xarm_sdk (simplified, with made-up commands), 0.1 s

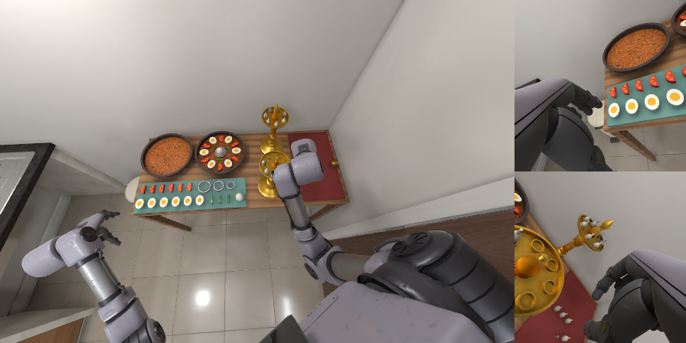R 385 -363 1163, -7 -37 -93, 89 -43 10, 15, tips 15 26 124, 22 68 125, 5 43 74, -11 40 66, -27 37 60. L 584 360 1063, -7 -3 -100, -99 11 7, 96, tips 15 12 123, 26 -105 124, 5 -106 125, -16 -106 122, -40 -102 103. Base. Camera 210 -35 1744, 35 -24 -90, -57 -82 0
right.set_servo_cartesian([385.0, -362.5, 1162.8, 173.5, 21.1, 61.8])
right.set_gripper_position(132)
right.move_thumb(15.1, 25.5, 124.4)
right.move_index(22.3, 67.6, 125.2)
right.move_middle(5.0, 43.2, 73.9)
right.move_ring(-11.3, 40.1, 65.8)
right.move_little(-27.0, 37.4, 59.6)
left.set_servo_cartesian([583.6, 360.0, 1062.8, 176.1, -2.2, -96.4])
left.set_gripper_position(850)
left.move_thumb(15.0, 12.0, 123.1)
left.move_index(25.9, -105.4, 124.4)
left.move_middle(5.0, -106.2, 125.3)
left.move_ring(-16.1, -106.3, 121.7)
left.move_little(-39.7, -102.0, 103.2)
base.move(0.0, 0.0, 0.0)

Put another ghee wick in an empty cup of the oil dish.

right.set_servo_cartesian([384.8, -361.8, 1162.6, 173.6, 21.3, 61.8])
right.move_thumb(14.9, 25.3, 124.5)
right.move_index(22.2, 67.7, 125.2)
right.move_middle(5.0, 43.2, 74.1)
right.move_ring(-11.5, 40.0, 65.9)
right.move_little(-27.4, 37.8, 59.0)
left.set_servo_cartesian([583.3, 361.0, 1063.0, 176.3, -2.2, -96.4])
left.move_thumb(15.0, 11.9, 123.1)
base.move(-1.1, 0.3, -1.6)
